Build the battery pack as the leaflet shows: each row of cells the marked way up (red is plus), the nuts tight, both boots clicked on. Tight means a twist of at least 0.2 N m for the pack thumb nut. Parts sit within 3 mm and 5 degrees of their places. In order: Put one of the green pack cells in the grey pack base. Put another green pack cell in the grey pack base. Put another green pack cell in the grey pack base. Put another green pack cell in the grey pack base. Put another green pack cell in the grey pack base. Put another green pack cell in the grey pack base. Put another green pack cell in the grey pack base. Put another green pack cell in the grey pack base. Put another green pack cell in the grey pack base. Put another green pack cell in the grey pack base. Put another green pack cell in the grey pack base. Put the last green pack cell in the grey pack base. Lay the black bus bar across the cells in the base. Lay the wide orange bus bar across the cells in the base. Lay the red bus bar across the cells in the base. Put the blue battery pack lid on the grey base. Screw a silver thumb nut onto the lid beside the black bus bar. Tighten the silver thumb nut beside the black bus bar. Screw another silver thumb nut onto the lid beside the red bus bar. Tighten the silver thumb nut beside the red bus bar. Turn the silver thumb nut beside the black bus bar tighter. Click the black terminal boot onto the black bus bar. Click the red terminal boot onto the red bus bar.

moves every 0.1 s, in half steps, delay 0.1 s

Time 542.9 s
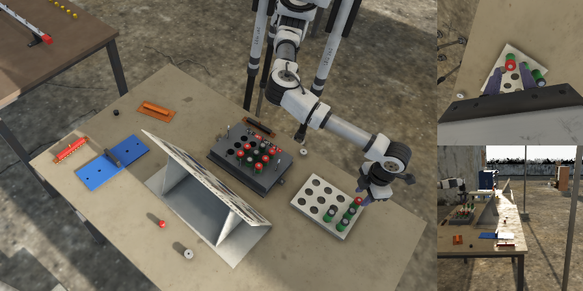C554 R623735373500600500509500400038e554672432

hold
hold
R499510502
R499518502
R499530502
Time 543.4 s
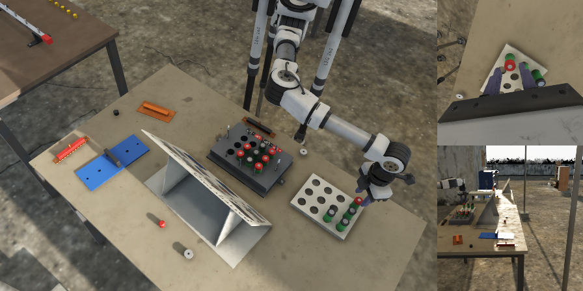C554 R623736374500600500509500400038e553673432

R500534500
R500530500
R500520500
hold
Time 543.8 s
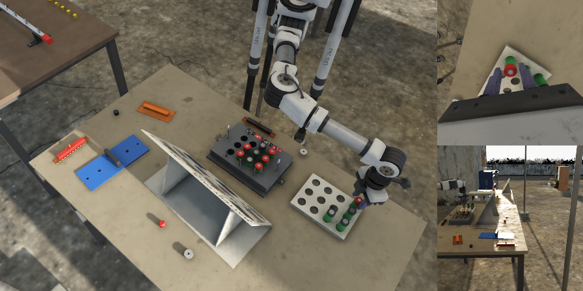C554 R623742374500600500509500400038e554676432

R500504500
hold
R500500500500500500462
hold
hold
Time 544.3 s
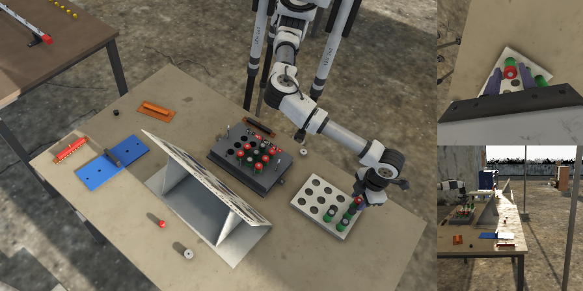C554 R623743374500600500509500400038e554676432

hold
hold
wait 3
R500476500
R495454504
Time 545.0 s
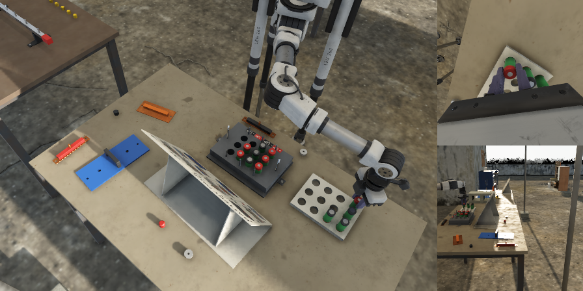C554 R623742374500600500509500400025e553675432

R471442521
R444448542
R420456556
R411462562
